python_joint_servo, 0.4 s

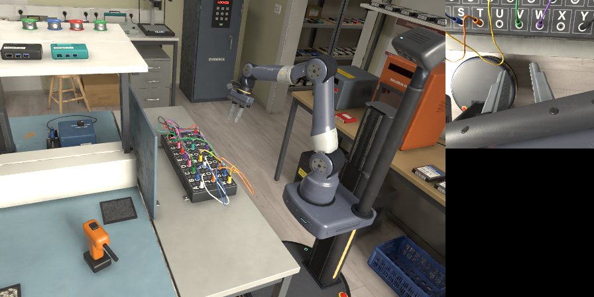R joints 68 26 79 -159 -76 87, 298 -392 225, 33 11 -94, 33 -95 0, 29. Torso joints 471. Base. Camera 997 852 924, -40 -75 -52, -91 41 12
arm.servo_j([1.192, 0.445, 1.377, -2.779, -1.318, 1.526])
arm.gripper.move(0.029)
torso.move(0.471)
base.move(0.000, 0.000, 0.000)

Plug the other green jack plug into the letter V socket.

finish()
